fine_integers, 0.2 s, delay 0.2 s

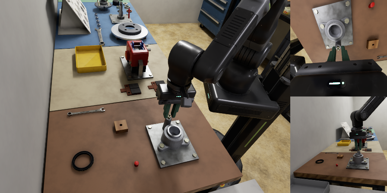R 383 308 97, 0 0 -100, 96 27 0, 17. Camera 478 750 580, -1 -73 -69, -99 -9 10
38305,30831,9652,19000,24993,-23,1674

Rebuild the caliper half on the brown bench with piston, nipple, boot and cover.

45762,32182,11718,13686,28253,4,2274
